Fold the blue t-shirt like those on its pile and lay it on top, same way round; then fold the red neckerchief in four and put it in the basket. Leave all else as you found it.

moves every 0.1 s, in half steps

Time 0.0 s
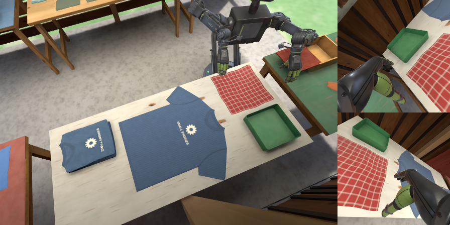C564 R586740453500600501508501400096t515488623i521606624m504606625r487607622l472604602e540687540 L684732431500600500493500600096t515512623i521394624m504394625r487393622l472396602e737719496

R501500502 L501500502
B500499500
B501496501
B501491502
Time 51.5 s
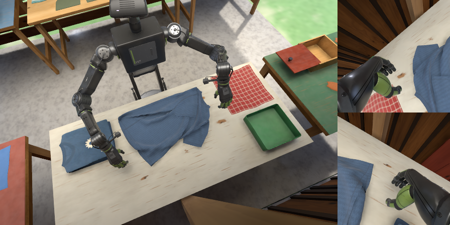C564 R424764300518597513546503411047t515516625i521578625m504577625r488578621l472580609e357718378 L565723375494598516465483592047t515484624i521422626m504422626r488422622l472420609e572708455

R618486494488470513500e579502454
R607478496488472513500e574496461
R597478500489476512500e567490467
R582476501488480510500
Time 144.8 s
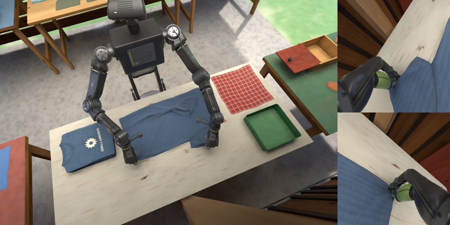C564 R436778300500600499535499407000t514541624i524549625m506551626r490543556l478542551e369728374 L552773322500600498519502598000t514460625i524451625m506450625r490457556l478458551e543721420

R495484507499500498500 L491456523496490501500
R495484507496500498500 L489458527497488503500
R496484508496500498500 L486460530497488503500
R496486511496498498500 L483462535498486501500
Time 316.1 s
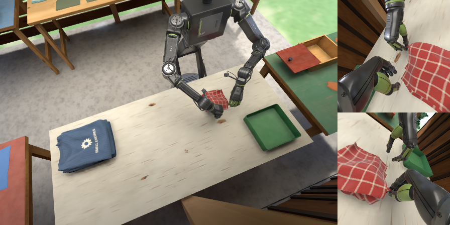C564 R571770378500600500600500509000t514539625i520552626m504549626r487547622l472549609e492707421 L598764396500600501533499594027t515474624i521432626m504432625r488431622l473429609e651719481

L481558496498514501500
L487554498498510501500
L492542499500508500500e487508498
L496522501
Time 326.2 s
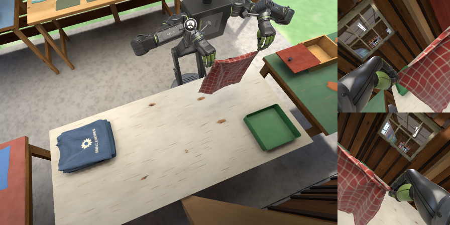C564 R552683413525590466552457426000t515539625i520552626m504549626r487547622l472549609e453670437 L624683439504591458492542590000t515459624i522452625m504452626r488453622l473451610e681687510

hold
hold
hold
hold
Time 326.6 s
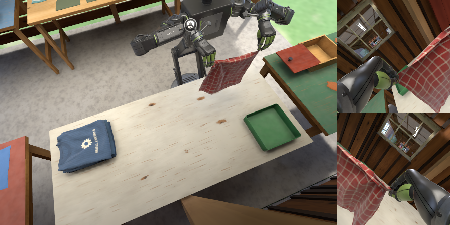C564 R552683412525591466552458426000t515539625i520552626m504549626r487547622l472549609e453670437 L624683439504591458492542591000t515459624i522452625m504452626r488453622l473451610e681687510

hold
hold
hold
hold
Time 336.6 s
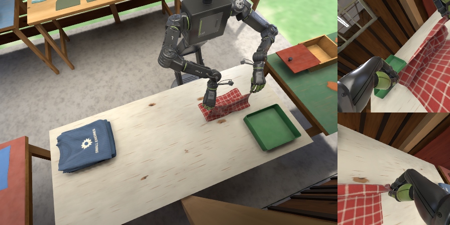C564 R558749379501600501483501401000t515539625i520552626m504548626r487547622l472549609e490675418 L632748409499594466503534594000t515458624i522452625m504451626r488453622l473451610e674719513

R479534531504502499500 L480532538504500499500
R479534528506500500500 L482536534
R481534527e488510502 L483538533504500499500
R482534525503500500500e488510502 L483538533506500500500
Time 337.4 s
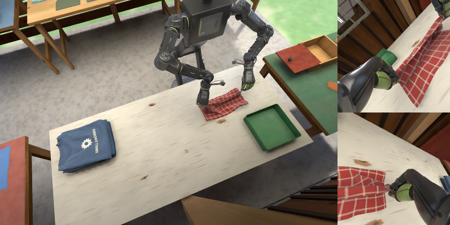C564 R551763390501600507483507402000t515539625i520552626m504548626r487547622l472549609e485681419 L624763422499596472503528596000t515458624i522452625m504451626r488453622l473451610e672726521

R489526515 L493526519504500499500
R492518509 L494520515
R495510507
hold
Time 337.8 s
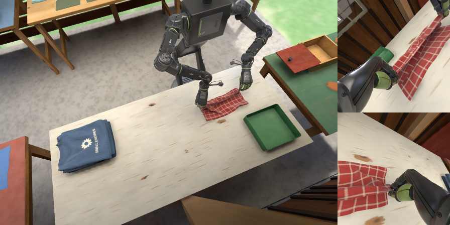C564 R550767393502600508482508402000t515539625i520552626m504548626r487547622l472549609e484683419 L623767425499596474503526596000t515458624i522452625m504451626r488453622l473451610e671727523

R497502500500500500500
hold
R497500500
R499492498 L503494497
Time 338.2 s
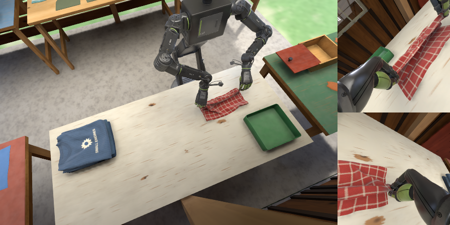C564 R550767393502600508483508402000t515539625i520552626m504548626r487547622l472549609e484684419 L623767425499596474503526596000t515458624i522452625m504451626r488453622l473451610e671727523

R502484493 L505486493
R505476488498500501500 L508476488497500500500
R507470484496500501500 L510468481
R511462475496500501500 L513462476496500501500
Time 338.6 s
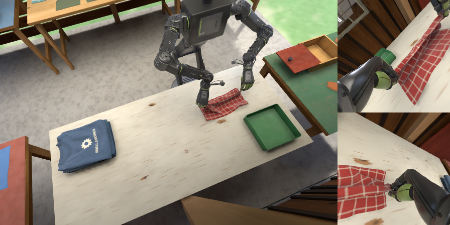C564 R551762390501600507483507402000t515539625i520552626m504548626r487547622l472549609e485681419 L624762422499596473503527596000t515458624i522452625m504451626r488453622l473451610e672726521

R514458470494500502500e512474498 L515458471494500500500
R517460467493500501500e519474497 L518458466494500500500
R517464465493500501500 L520462462494500500500
R519472460 L520472459493500501500
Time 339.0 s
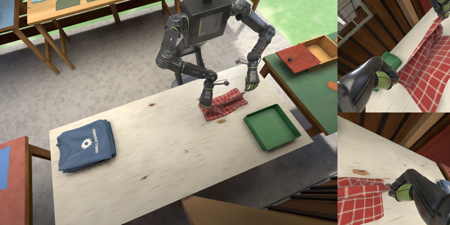C564 R555754382500600502483502402000t515539625i520552626m504548626r487547622l472549609e488677419 L628754415499595469503531595000t515458624i522452625m504451626r488453622l473451610e673723516

R521482456496500501500 L521482456493500501500e499486477
R523490449 L524488448494500500500
R526492441 L531492440
R528496437 L531494434497500500500
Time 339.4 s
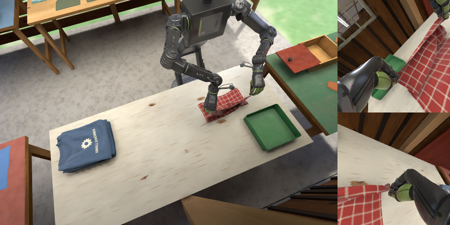C564 R560751371500600501483501402000t515539625i520552626m504548626r487547622l472549609e495677417 L633751403499594466503534594000t515458624i522452625m504451626r488453622l473451610e672720510

R528496437 L532494436
R523498444 L526496447496500498500
R516498457 L519496460
R506500482e518498500 L508498485
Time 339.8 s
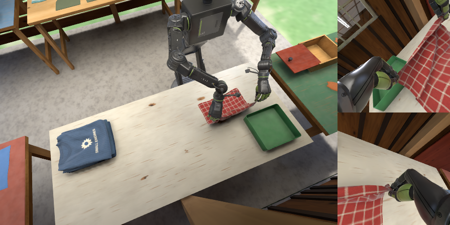C564 R566750359500600501483501401000t515539625i520552626m504548626r487547622l472549609e504680417 L639750391499593464504536593000t515458624i522452625m504451626r488453622l473451610e669719502

R496502508 L498500510
R483504535 L486504536500498500500
R474506553 L477506553503498500500
R470510564 L473508564503500500500
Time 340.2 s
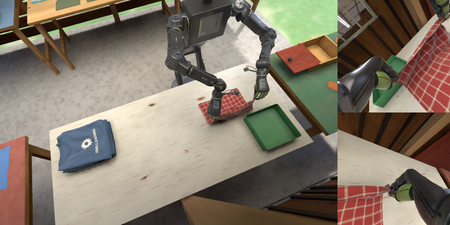C564 R564750365500600500483500401000t515539625i520552626m504548626r487547622l472549609e499678417 L636751397499594465503535594000t515458624i522452625m504451626r488453622l473451610e670720506

R470512567 L472510566503500500500e514502541
R474516562 L474516562503500500500
R474520553503500500500 L477520553504500499500
R474528550507500499500 L478528548506500500500
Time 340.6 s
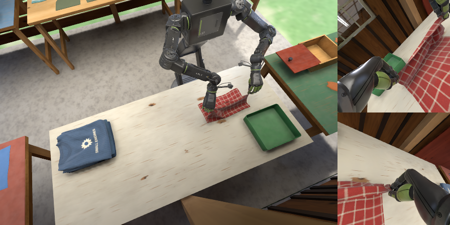C564 R558754378500600501483501401000t515539625i520552626m504548626r487547622l472549609e491678418 L631754410499594467503533594000t515458624i522452625m504451626r488453622l473451610e672722515

R476532549507500499500e477506504 L479532546
R478536548506500500500 L479536546504500499500
R479538544504500499500 L479538544504502499500
R480538538504500499500 L483536538506502500500
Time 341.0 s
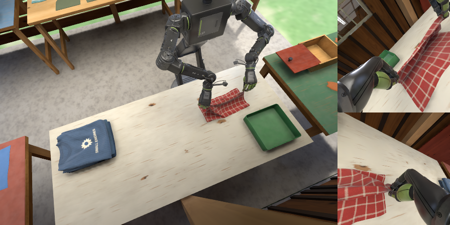C564 R553761387501600505483505402000t515539625i520552626m504548626r487547622l472549609e487680419 L626761420499595470503530595000t515458624i522452625m504451626r488453622l473451610e672725521

R482538534504500499500 L484536534507500499500
R486534530504500499500 L486532530
R488528523504500499500 L489528525504500499500
R491522518503500500500 L493520519
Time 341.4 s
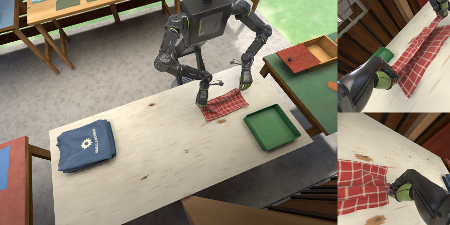C564 R550768394502600508483508402000t515539625i520552626m504548626r487547622l472549609e484684419 L623768426500596473503527596000t515458624i522452625m504451626r488453622l473451610e671728524

R493516511 L495516512503500500500
R495510507e504498499 L498510507
hold
L500500503
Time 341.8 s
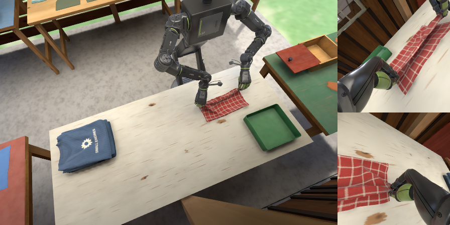C564 R550770395501600509483509402000t515539625i520552626m504548626r487547622l472549609e485685419 L622770428499597475503525597000t515458624i522452625m504451626r488453622l473451610e671729525

hold
R500498500
R500494497 L503494497
R502486493 L505486493
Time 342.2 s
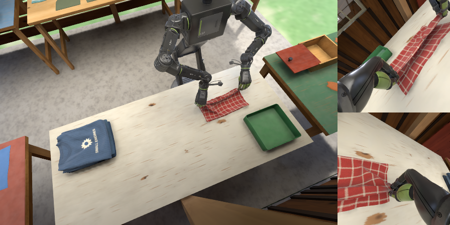C564 R550769395501600509483509402000t515539625i520552626m504548626r487547622l472549609e485684419 L623769427499597475503525597000t515458624i522452625m504451626r488453622l473451610e671728525

R505478488497500500500 L505478488497500500500
R509470482496500501500 L507472484496500501500
R509464477496500501500 L510466478496500501500e507482484
R512460471496500501500 L514460470494500500500e509480479
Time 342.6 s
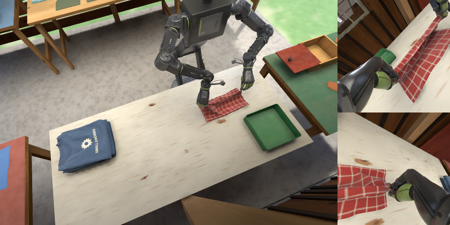C564 R552762390501600506483506402000t515539625i520552626m504548626r487547622l472549609e486681419 L625762423499596472503528596000t515458624i522452625m504451626r488453622l473451610e672726522

R514460467494500500500 L516460466494498500500
R517464465494500500500 L516464463494498500500
R517468462493500501500 L517470462493500501500
R518480459494500502500 L519478460493500501500
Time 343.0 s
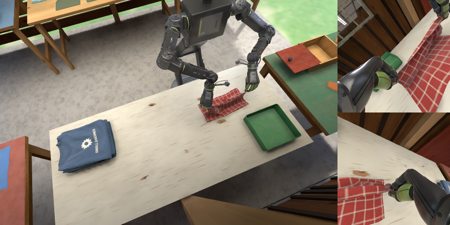C564 R556755381500600502483502401000t515539625i520552626m504548626r487547622l472549609e488678418 L629755414499595468503532595000t515458624i522452625m504451626r488453622l473451610e672723518

R519490455e527496495 L521486456494500500500
R520498449497500500500e530498495 L521494451
R525500442e537504495 L526498444497500500500
R526502438 L528500440494500500500
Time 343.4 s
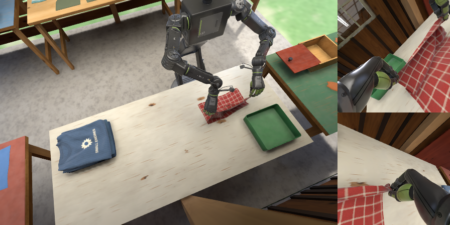C564 R561754369500600501483500401000t515539625i520552626m504548626r487547622l472549609e496678417 L634753402499594465503535594000t515458624i522452625m504451626r488453622l473451610e671722511

R525500437 L528498440
R522502445 L524500445
R515502461 L517500462497500500500
R506502482 L509502482
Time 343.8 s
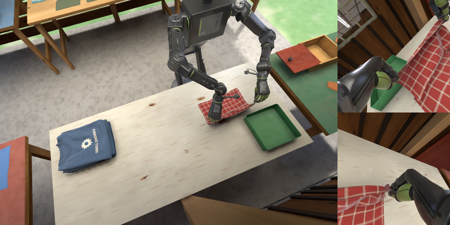C564 R566754358500600501483501401000t515539625i520552626m504548626r487547622l472549609e504681417 L638753391498593463503537593000t515458624i522452625m504451626r488453622l473451610e668720503

R495504510 L498506510
R486508533 L487510534502498499500
R476514552e467490501 L479514552
R474518562 L474518562503500500500e514510538
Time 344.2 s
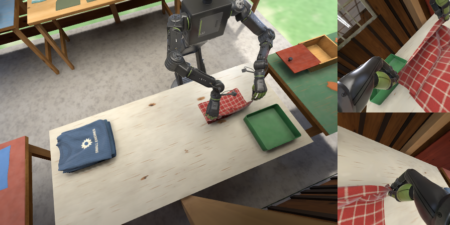C564 R563756366500600500483500401000t515539625i520552626m504548626r487547622l472549609e500680417 L635756399499593464502536593000t515458624i522452625m504451626r488453622l473451610e669722507

R472520563 L475522563
R475522558503500500500 L477522556504500499500
R477530551 L479530549506500500500
R481536545504500499500 L479534544
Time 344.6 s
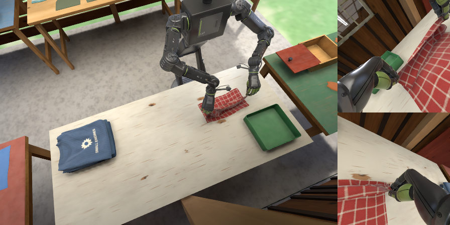C564 R558762378500600501483501401000t515539625i520552626m504548626r487547622l472549609e493681417 L630761411499594467503533594000t515458624i522452625m504451626r488453622l473451610e671725515

R481538542504500499500 L482538541503500500500
R481538540506500500500e488512502 L482540541504500499500
R480540541507500499500e491512502 L481540542504500499500
R481536540506500498500 L482536541507500499500
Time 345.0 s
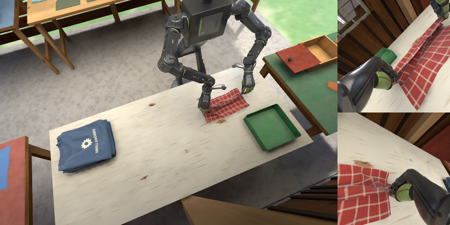C564 R554770387501600506483506402000t515539625i520552626m504548626r487547622l472549609e490685418 L626769420499595469503531595000t515458624i522452625m504451626r488453622l473451610e670729522

R481532540504500499500 L484532540507500499500
R483530538506500500500 L483528538507500499500
R484522534 L487522534506500500500
R486516530 L489516530
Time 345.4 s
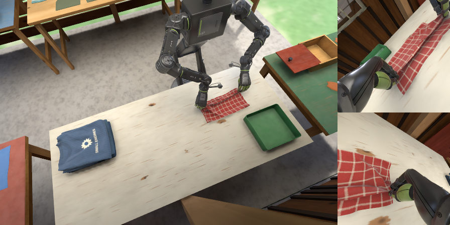C564 R550775395501600508483509402000t515539625i520552626m504548626r487547622l472549609e487688419 L623775427499597474502526596000t515458624i522452625m504451626r488453622l473451610e669730526

R491510523 L491510523
R494506518 L494506518
R495504510502500499500 L498502510
hold
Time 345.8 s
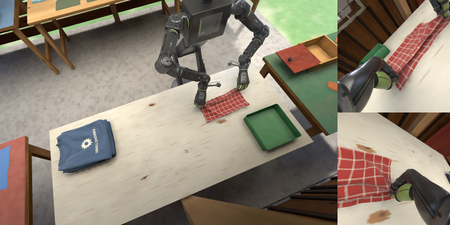C564 R549776398502600509483509402000t515539625i520552626m504548626r487547622l472549609e485689419 L622776430499597474502526596000t515458624i522452625m504451626r488453622l473451610e669731528

hold
hold
R498502507t501516494i500490496m500497498r500502500l500502500 L498504507502502499500t501488496i498506498m500504498r499498500l499499500
R495506510498502501500t500503497i501501499m500507499r499510501l499509501 L499506511t501500499i499496500m500494499r499489501l498492501
Rt500490499i501514501m500514500r500516501l499520501 L499504508t500513500i501485501m500486500r499480500l499481500
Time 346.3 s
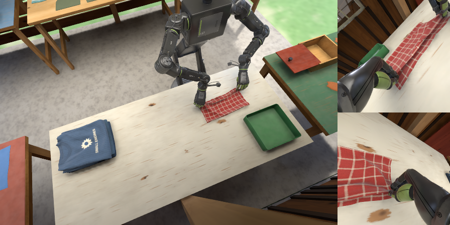C564 R549777398502600509483509402000t516539625i521553626m504550625r487550622l472551609e485689419 L622776431499597475503525597000t515458624i522450625m504449627r487450622l472449610e669731529

R498502504t499485499i500516500m501517500r500519501l500521500 Lt500519501i500482501m500484500r499480500l500477500
Rt499484500i500517500m500513500r501512499l501514499 Lt500517501i499483500m500487499r501487499l501485499
Rt500491500i500508499m500510500r500508499l501506499 Lt500509500m500491499r501493500
Ri500503499m500505500r500504499
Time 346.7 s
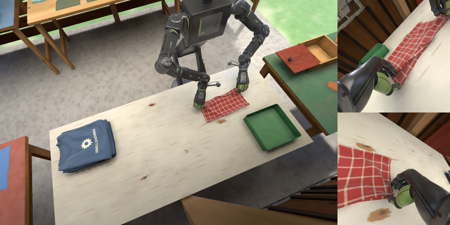C564 R549777399501600508482509402030t515524624i521570626m504567625r488568622l472571609e485690419 L622777431499597475503525597029t515476625i521432625m504432625r487431622l472428609e669731529

R500500503 L498502504r500499500
R496498508e502490499 L496500511502500499500
R493496514e497490500 L494498521503500500500
R493494519 L494498526506500500500
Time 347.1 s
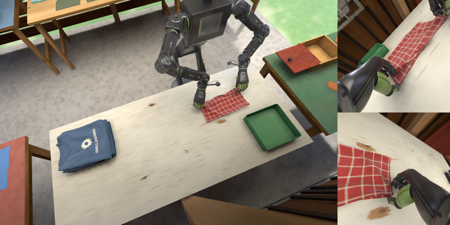C564 R548777400501600508482509402032t515523624i521570625m504570625r487570622l472572609e485688419 L621776434499597476504524597031t515476624i521430625m504430625r487430622l472428609e669730530

R490496519 L495498528
R491496518 L494498526504500499500
R493494516 L495496522504500499500
R495482512497494500500 L496488514506502500500
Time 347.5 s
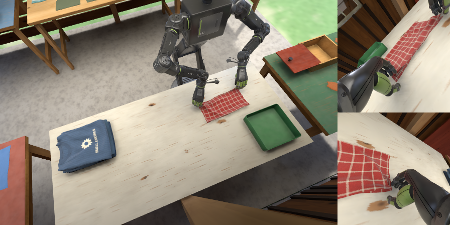C564 R546775404501600508482508402032t515523624i521570625m504570625r487570622l472572609e483688420 L620776439500598479504521598031t515477624i521430625m504430625r487430622l472428609e670729533

R498468507493488501500 L498478507
R500456506488482502500 L496466501506504500500
R500448506488476502500e480466507 L496458501507506499500e516474476
R500452503492472499500e474464509 L496456498509508498500e514482483
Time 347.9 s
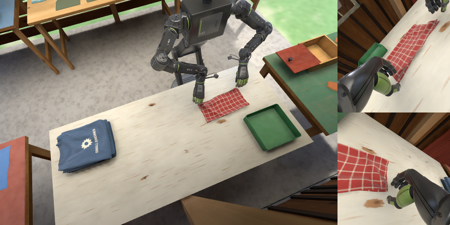C564 R546766405500600501495501400032t515523624i521570625m504570625r487570622l472572609e479683421 L620769440499599483507517598031t515477624i521430625m504430625r487430622l472428609e673725530

R501460502497470500500 L495462497509510498500e512476474
R505468503500468500500 L494466490507512499500
R508472501500468500500 L496470483507514499500
R510474499500470500500 L496472477507516499500
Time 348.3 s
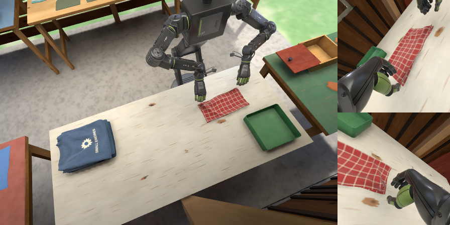C564 R547758405500600500519500402032t515523624i521570625m504570625r487570622l472572609e473677423 L619761438499599490516510598031t515477624i521430625m504430625r487430622l472428609e675721524

R511476501500470500500 L497472471504516499500
R513478502500468500500 L499474467504514499500
R513480502499468498500e485482510 L496476464506514498500
R514482501499470498500e491478508 L495478463506516498500
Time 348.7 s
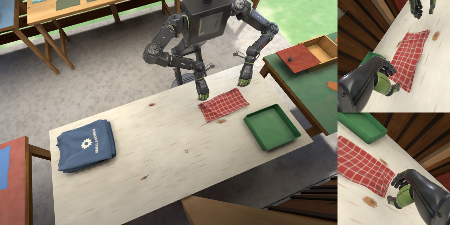C564 R550753405500600500542500409032t515523624i521570625m504570625r487570622l472572609e469673425 L618755431500600494527506596031t515477624i521430625m504430625r487430622l472428609e675717515

R514484501500470500500e492486506 L496480461506516500500
R514488501500470500500e490500506 L497482463506514500500
R513492502500470500500e487508506 L497486466504514499500
R510494502500470500500 L495490470503514497500
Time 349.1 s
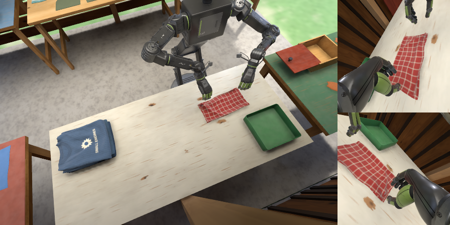C564 R553750405499600500561500421032t515523624i521570625m504570625r487570622l472572609e467672427 L617751423499600499538501592031t515477624i521430625m504430625r487430622l472428609e673715506

R510494502500468500500 L497494471503516497500
R513494502500468500500 L495496473502516499500
R513496502500468500500e498498501 L497496474500516500500
R511498504500470500500e496504501 L497494474500516500500
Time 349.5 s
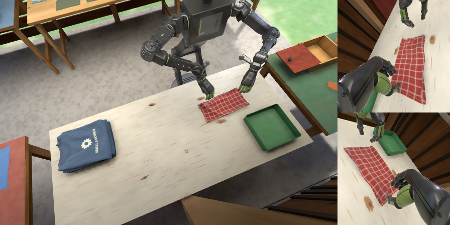C564 R556749405499600500579501438032t515523624i521570625m504570625r487570622l472572609e466671427 L617750416500600500550499587031t515477624i521430625m504430625r487430622l472428609e670713499

R511498504500470500500 L495496475500516500500
R511496504500468500500e502500499 L495496475500516500500
R513496502499468498500e503508497 L497496474500516500500
R511498504499470498500 L495498475500516500500
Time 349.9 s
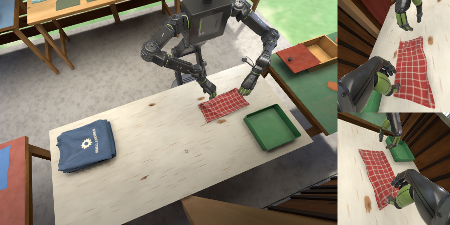C564 R559748405500600500591500458032t515523624i521570625m504570625r487570622l472572609e467672427 L616749410500600501560499580031t515477624i521430625m504430625r487430622l472428609e667712493

R511498504500470500500 L496498477498516501500
R513498502500468500500 L496498477498516501500
R513498502500468500500 L496498477499516498500
R513500502500468500500 L495500475499516498500
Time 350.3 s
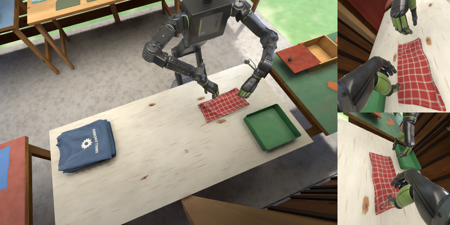C564 R561748405500600500598500480032t515523624i521570625m504570625r487570622l472572609e469671426 L615748405500600501570499572031t515477624i521430625m504430625r487430622l472428609e663711488

R511500504500470500500 L495500478500516500500
R510500505500476500500 L496500485500512500500
R508500504499482498500 L497500490500508500500
hold
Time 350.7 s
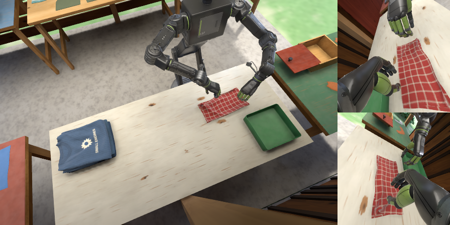C564 R564748406500600500600500499032t515523624i521570625m504570625r487570622l472572609e471675424 L614748401500600501576499565031t515477624i521430625m504430625r487430622l472428609e660710483

L500500500
hold
hold
R510504505498496501500t500488500i500512500m500513500r500513500l500513500 L493504495500504500500t500512500i500488500m500488500r500488500l500487500
R521508509498494501500t500480500i500520500m500518500r500515501l500521499 L484508487500508500500t500521500i500479500m500482500r500479500l500480499
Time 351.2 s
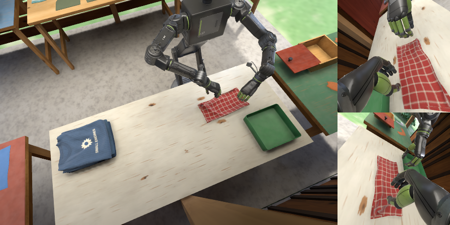C564 R565748406500600500600500501036t515521624i521572625m504572625r487573622l472575610e472675424 L613748400500600501577499564036t515478624i521428625m504428625r487428622l472425610e659710482

R532514513500490500500i500518500m500518500r500515501 L473512478500510500500m500482500
R540520513500486500500t500489500m500511500r500511500e541510484 L467518473497514500500t500511500m500489500l501491498
R543524514500484500500m500505500r500507499e548512483 L466522472497516500500
R542526512500484500500 L468526472500516500500
